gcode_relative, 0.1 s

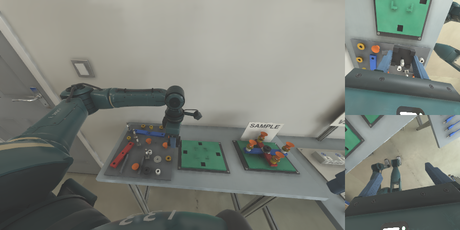R 331 -279 259, 0 0 -100, 0 -100 0, 110. L 413 168 121, 1 0 -100, -97 -24 -1, 49. Base. Camera 108 36 509, 72 33 -61, 42 -91 0

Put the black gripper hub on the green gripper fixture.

T2 G91 G1 X11.0 Y-20.5 Z-2.2 A-0.2 B0.0 C1.1 S39.3
